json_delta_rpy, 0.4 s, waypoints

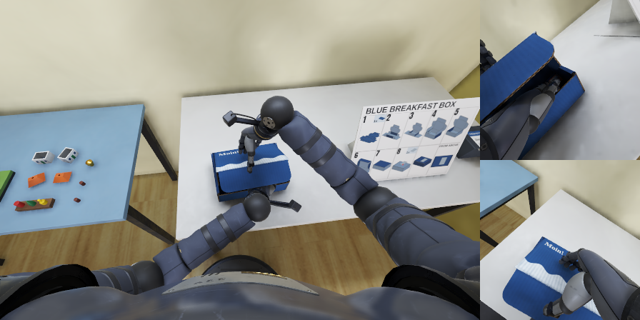R 456 -18 185, -41 13 -90, 90 22 -38, 85, tips 15 -3 124, 21 97 126, 4 97 125, -13 97 122, -28 97 106. L 396 -91 22, 1 -11 -99, -99 10 -2, 30, tips 55 -104 74, 27 -144 97, 5 -154 101, -18 -145 97, -40 -123 85. Base. Head 0 58. Camera 119 0 725, 53 0 -85, 0 -100 0

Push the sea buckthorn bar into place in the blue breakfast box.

{"right": {"position": {"x": -0.2, "y": 0.0, "z": -0.9}, "thumb": {"thumb_x": 0.2, "thumb_y": -0.3, "thumb_z": 0.0}, "index": {"index_x": -0.1, "index_y": -0.1, "index_z": 0.0}, "middle": {"middle_x": 0.0, "middle_y": -0.1, "middle_z": 0.0}, "ring": {"ring_x": 0.0, "ring_y": 0.2, "ring_z": 0.0}, "little": {"little_x": -0.2, "little_y": 0.6, "little_z": 0.0}}, "left": {"position": {"x": -1.8, "y": 11.0, "z": -0.6}, "rotation": {"roll": -0.1, "pitch": -0.1, "yaw": 0.0}, "grip": 0.30, "thumb": {"thumb_x": 0.8, "thumb_y": 0.4, "thumb_z": 0.5}, "index": {"index_x": -0.4, "index_y": 0.6, "index_z": 0.3}, "middle": {"middle_x": -0.8, "middle_y": 1.7, "middle_z": 1.8}, "ring": {"ring_x": 0.0, "ring_y": -0.3, "ring_z": -0.2}, "little": {"little_x": 0.1, "little_y": -0.7, "little_z": -0.7}}}
